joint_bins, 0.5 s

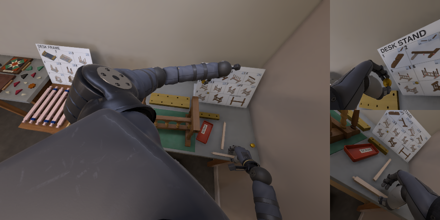R joints 15 25 -45 83 37 -40 -12, 474 -94 40, 1 2 -100, 72 70 2, 27, tips 15 26 124, 23 68 125, 6 68 125, -10 40 66, -21 39 60. L joints 43 31 -47 77 11 -97 95, 609 337 215, 1 2 -100, -37 -93 -2, 19, tips 13 -28 125, 24 -61 125, 6 -62 126, -10 -43 55, -22 -42 50. Torso joints 911. Base. Head 54 61. Camera 89 53 801, 28 39 -88, 81 -59 0

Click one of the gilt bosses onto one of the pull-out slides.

128 126 127 121 129 133 126 72 128 128 128 128 128 128 128 128 128 128 128 128 128 128 128 128 128 128 128 128 128 128 11 128 128 128 128 128 128 128 130 127 128 128 128 128 128 128 128 128 128 128 128 128
